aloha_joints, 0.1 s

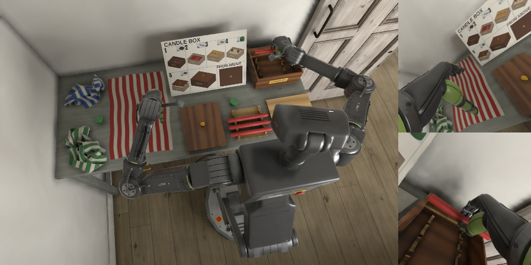R joints 78 43 -88 84 -147 46 -116, 677 -228 957, 33 0 -95, 95 1 33, 15, tips 16 31 124, 21 62 125, 4 61 125, -13 60 122, -28 59 109. L joints 8 72 28 127 76 -97 27, 371 392 1102, 0 0 -100, -100 0 0, 96, tips 15 12 123, 21 -106 124, 4 -106 125, -13 -107 122, -28 -104 102. Torso joints 441. Base. Camera -136 302 2052, 36 -5 -93, -18 -98 -2
[0.137, 1.252, 0.481, 2.217, 1.319, -1.697, 0.478, 1.00, 0.015, 0.012, 0.123, 0.021, -0.106, 0.124, 0.004, -0.106, 0.125, -0.013, -0.107, 0.122, -0.028, -0.104, 0.102, 1.353, 0.747, -1.528, 1.459, -2.572, 0.810, -2.028, 0.16, 0.016, 0.031, 0.124, 0.021, 0.062, 0.125, 0.004, 0.061, 0.125, -0.013, 0.060, 0.122, -0.028, 0.059, 0.109, 0.441, 0.000, 0.000, 0.000]

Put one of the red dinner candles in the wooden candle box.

[0.136, 1.251, 0.483, 2.217, 1.319, -1.698, 0.478, 1.00, 0.015, 0.012, 0.123, 0.021, -0.106, 0.124, 0.004, -0.106, 0.125, -0.013, -0.107, 0.122, -0.028, -0.104, 0.102, 1.344, 0.732, -1.523, 1.435, -2.604, 0.800, -2.010, 0.00, 0.014, 0.048, 0.119, 0.021, 0.054, 0.122, 0.004, 0.056, 0.123, -0.012, 0.058, 0.121, -0.027, 0.058, 0.109, 0.441, 0.000, 0.000, 0.000]
